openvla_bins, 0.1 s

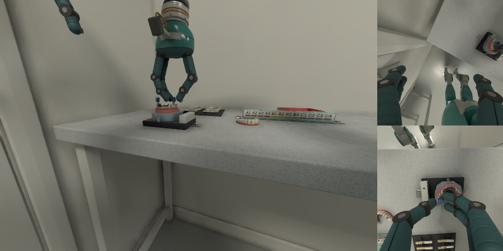R -36 -75 310, -5 97 23, -95 -11 29, 13, tips 0 -15 145, 12 14 146, -12 15 147. L -267 -170 204, 0 97 24, 99 -2 10, 126, tips 0 75 145, 12 -74 147, -12 -74 147. Base. Camera 78, 0 -97 -24

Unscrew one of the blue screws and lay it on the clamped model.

128 128 128 127 170 139 25 128 128 128 128 128 128 128 128 128 128 128 128 128 128 128 255 128 128 128 128 128 128 128 128 128 128 128 128
